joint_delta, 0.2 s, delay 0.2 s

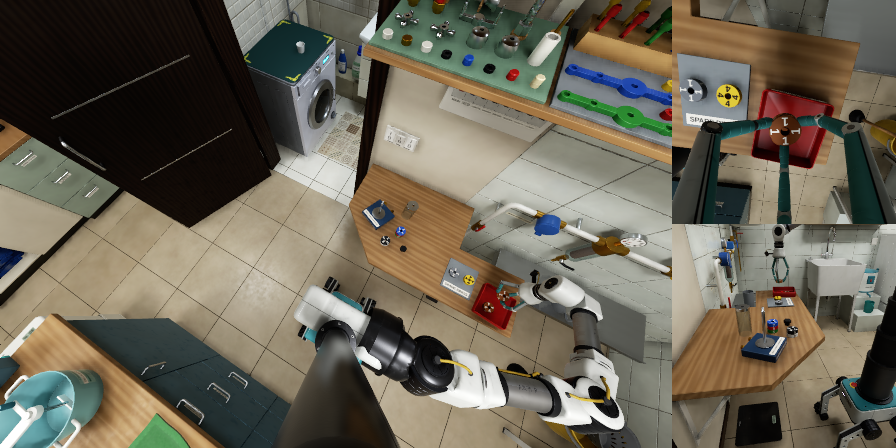R joints 68 78 -93 68 -85 65 -79, 451 -605 880, 0 1 -100, -38 -92 -1, 39, tips 0 -24 198, 24 14 199, -22 13 199. Torso joints 478. Base. Camera 25 14 1977, 32 18 -93, 48 -88 -1

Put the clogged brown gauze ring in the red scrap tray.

R458484497423541462467485t500526492i463478483m536480484
